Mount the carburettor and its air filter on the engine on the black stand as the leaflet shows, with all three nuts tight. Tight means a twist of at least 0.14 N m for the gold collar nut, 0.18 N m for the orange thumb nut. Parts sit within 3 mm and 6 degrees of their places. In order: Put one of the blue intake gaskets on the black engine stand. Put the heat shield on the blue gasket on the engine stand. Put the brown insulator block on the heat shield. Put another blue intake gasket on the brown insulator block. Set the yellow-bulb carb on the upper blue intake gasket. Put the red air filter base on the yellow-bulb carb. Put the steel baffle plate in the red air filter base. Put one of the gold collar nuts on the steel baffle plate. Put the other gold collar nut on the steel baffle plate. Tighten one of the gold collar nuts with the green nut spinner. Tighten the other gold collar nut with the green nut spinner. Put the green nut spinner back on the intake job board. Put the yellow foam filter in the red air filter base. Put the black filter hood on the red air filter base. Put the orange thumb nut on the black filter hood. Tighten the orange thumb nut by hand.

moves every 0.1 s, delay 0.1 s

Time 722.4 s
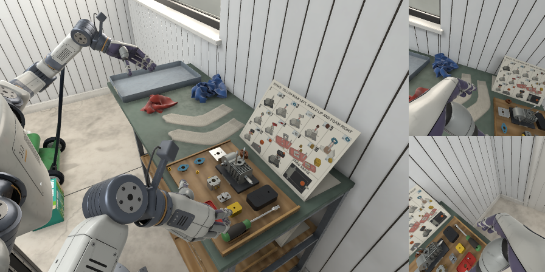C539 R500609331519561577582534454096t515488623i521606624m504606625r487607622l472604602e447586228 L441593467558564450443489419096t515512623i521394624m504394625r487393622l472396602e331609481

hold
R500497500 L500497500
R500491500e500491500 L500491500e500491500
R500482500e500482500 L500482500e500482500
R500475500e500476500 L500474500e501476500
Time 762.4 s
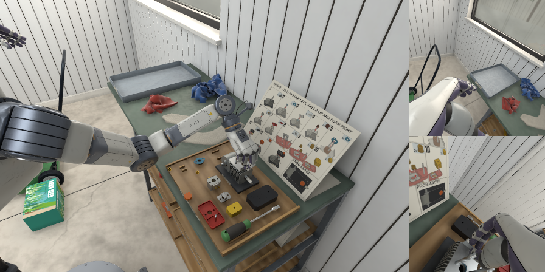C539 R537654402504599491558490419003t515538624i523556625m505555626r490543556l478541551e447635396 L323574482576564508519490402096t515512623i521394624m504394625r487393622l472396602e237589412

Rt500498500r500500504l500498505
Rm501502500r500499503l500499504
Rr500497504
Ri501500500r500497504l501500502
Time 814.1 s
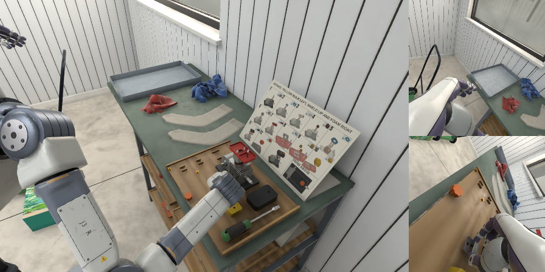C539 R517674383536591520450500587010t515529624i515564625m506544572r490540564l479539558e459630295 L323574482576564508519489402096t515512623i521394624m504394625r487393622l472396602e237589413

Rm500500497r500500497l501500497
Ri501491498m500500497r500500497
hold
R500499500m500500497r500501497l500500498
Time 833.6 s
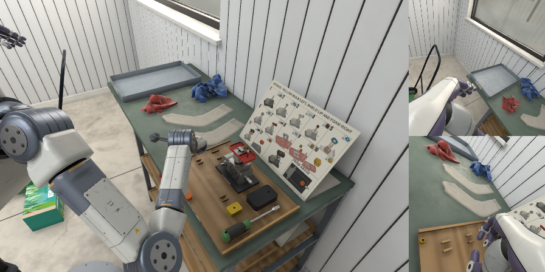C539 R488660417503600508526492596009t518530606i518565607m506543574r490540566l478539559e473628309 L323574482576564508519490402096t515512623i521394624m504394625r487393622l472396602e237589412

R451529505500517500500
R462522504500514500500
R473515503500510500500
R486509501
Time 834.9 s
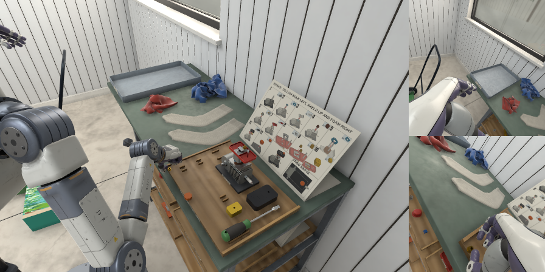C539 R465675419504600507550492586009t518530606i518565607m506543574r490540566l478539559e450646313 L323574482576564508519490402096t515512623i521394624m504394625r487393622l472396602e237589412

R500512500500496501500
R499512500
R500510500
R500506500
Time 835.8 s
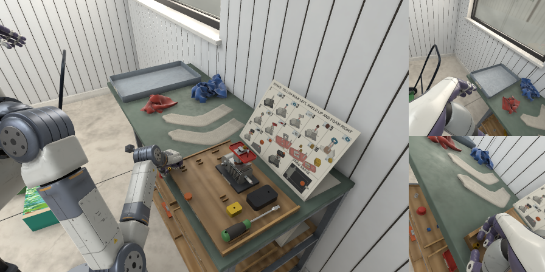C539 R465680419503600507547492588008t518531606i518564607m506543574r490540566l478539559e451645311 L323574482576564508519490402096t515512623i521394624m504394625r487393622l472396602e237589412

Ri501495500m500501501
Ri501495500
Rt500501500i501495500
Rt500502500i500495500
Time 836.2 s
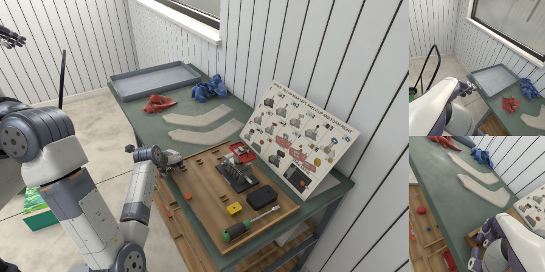C539 R465680419503600507547492588001t518535606i519559608m506543574r490540566l478539559e451645311 L323574482576564508519490402096t515512623i521394624m504394625r487393622l472396602e237589412

Rt500499499i500499499
Rt500502498i500498497m500500498r500500498l501500499
Rt500501499i500499498m500500497r500500497l501500497
Rm500500497r500500497
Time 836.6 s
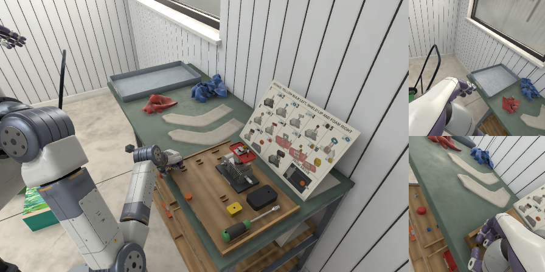C539 R465680419503600507547492588001t517534606i519557607m506544574r490540565l478539559e451645312 L323574482576564508519489402096t515512623i521394624m504394625r487393622l472396602e237589412

Rm500500497r500500497l500500498
Ri500498500m500500497r500501498l500501498
hold
hold
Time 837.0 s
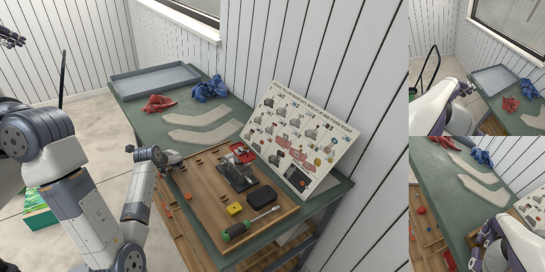C539 R465680419503600507547492588001t517535606i519557607m506544570r490540562l479540556e451645312 L323574482576564508519490402096t515512623i521394624m504394625r487393622l472396602e237589412

Rt500502499
R500498500
R500494500
R500489500
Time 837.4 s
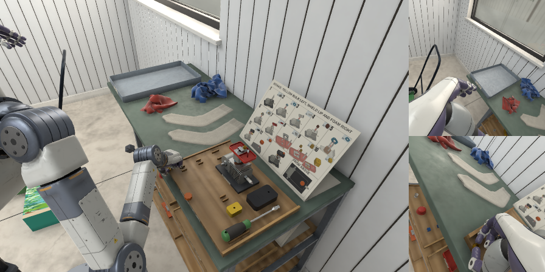C539 R465680419503600507547492588000t517535606i519557608m506544569r490541561l479541555e451645312 L323574482576564508519490402096t515512623i521394624m504394625r487393622l472396602e237589412

R500487500
R500480500500498500500
R502471500499494500500
R513466499498488501500
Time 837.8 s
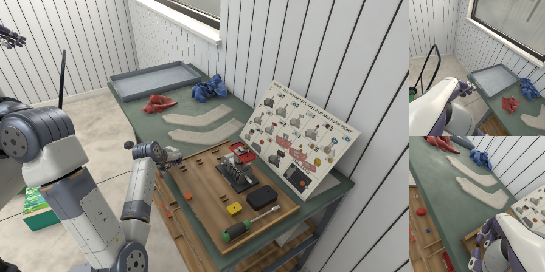C539 R465675419503600507546492588000t517535606i519557608m506544569r490541561l479541555e452644312 L323574482576564508519489402096t515512623i521394624m504394625r487393622l472396602e237589412

R529469496495484502500
R543475494493482504500
R551477493491482504500
R553478493492482504500
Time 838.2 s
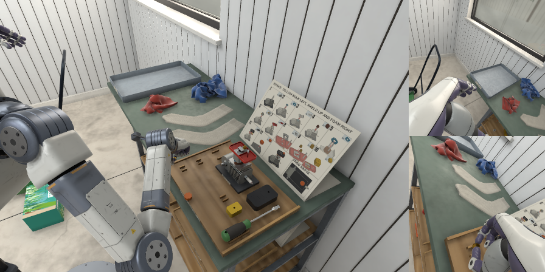C539 R472664418501600503532497595000t517535606i519557608m506544569r490541561l479541555e470633312 L323574482576564508519489402096t515512623i521394624m504394625r487393622l472396602e237589412

R553477493494481504500e534464505
R554476492497480503500
R555476491501480502500t501503500i501497499m500500499r500501499
R555477491504481501500t501503499m500500498r500501498l500500499
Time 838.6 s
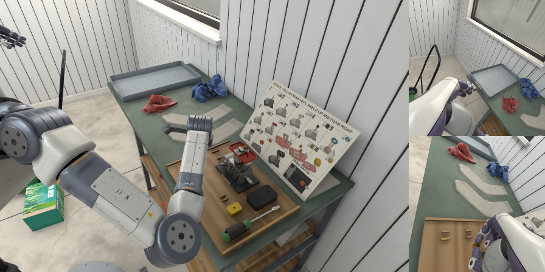C539 R493656415496600493507507600000t517535606i519557608m506544569r490541561l479541555e484618314 L323574482576564508519490402096t515512623i521394624m504394625r487393622l472396602e237589412

R553478491506481500500t501504499i501496499
R550479491507482499500i500496498m500500498r500500498l500500498
R548480491508482499500m500501498
R540486492508486499500r500501498
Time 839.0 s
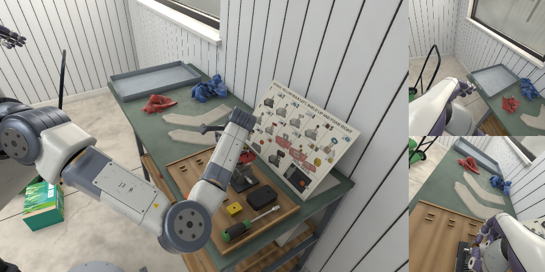C539 R517645411497600499478500597000t518535606i519556608m506544567r490542559l478541554e490612318 L323574482576564508519490402096t515512623i521394624m504394625r487393622l472396602e237589412

R527495495505490500500
R514502497503495500500
R507503499501497499500t500503499i500497499
Ri500498499m500499501r500499501l501500501
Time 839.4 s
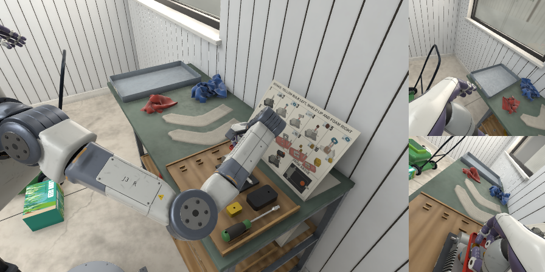C539 R528642409496600506464493593000t518535606i519556608m506545565r490543557l478541553e493609322 L323574482576564508519490402096t515512623i521394624m504394625r487393622l472396602e237589412

R501501500m500499502r500499502
Rl500500502
Rr500500502
hold
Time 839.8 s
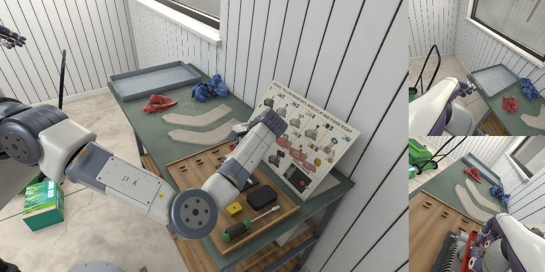C539 R529642409497600507462492592000t517535606i518556608m506544566r490542559l479541553e493609322 L323574482576564508519489402096t515512623i521394624m504394625r487393622l472396602e237589412

hold
R499503500
R499505501500500499500
R500507501
R500505500
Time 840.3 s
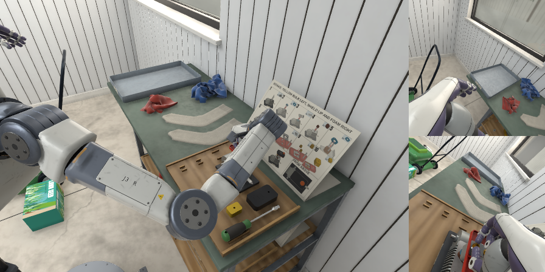C539 R529644409498600507462493592000t517535606i518557608m506544567r490542560l478541555e492610322 L323574482576564508519490402096t515512623i521394624m504394625r487393622l472396602e237589412

R500504500
hold
R500501500
hold
hold
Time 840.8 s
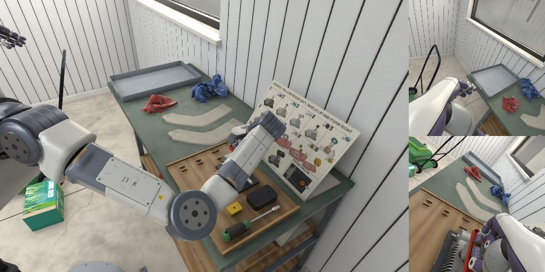C539 R529645409498600507462493592000t517535606i518556608m506544567r490542560l478541555e492610322 L323574482576564508519490402096t515512623i521394624m504394625r487393622l472396602e237589412

Rt500501499i500498499
Rt499500500i500499500
Rt500498500i500502500
Rt500496501i499505500
Rt500495502
Rt500498500i499504500m500500501r500500501l500500501
Ri500502500
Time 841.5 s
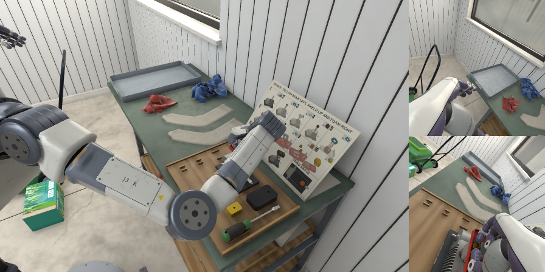C539 R529645409498600507462493592006t517532607i518561608m506544567r490542560l478541555e492610322 L323574482576564508519489402096t515512623i521394624m504394625r487393622l472396602e237589412

hold
R500494500t501499500
R500482500
R500472500t501500500m500500502r500499501l500499501
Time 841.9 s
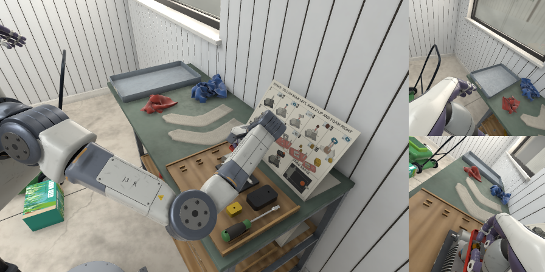C539 R529644409498600507462493592007t517531606i518563608m506544568r490542561l478541556e492610322 L323574482576564508519490402096t515512623i521394624m504394625r487393622l472396602e237589412

R500470500m500500504r500499503l501499502
R500477500m500500504r500499503l501499503
Rm500499503
R500497500m500500502r500500502
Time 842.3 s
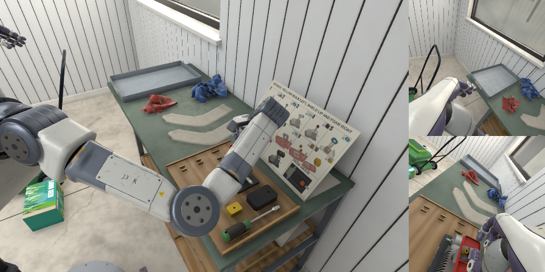C539 R529634409498600507462493592007t518531606i518563608m506544572r490541564l479539558e494607323 L323574482576564508519490402096t515512623i521394624m504394625r487393622l472396602e237589412

Rm500500502l500500501
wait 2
Rt500497505i499504506m500500505
Rt500486514i499517515m499505523
Rt501473518i501531516m498528544
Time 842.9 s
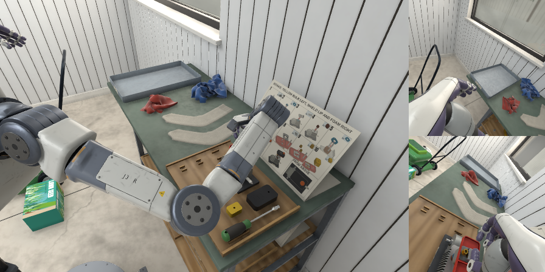C539 R529633409498600507462493592008t518531607i518564610m506543575r490541566l479539559e494606323 L323574482576564508519489402096t515512623i521394624m504394625r487393622l472396602e237589412

Rt498465511i503535508m499552543
Rt498471503i505520502m501554525
Rt497484498i506510498m502536506
Rm502516499
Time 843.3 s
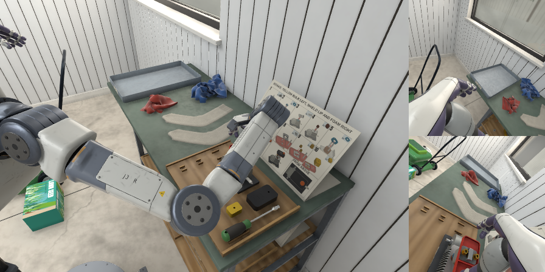C539 R529633409498600507462493592088t517494624i520602625m505591626r490541566l479539559e494606323 L323574482576564508519490402096t515512623i521394624m504394625r487393622l472396602e237589412

Ri502503499
Rt500499500m500502500
Rt500499500
hold
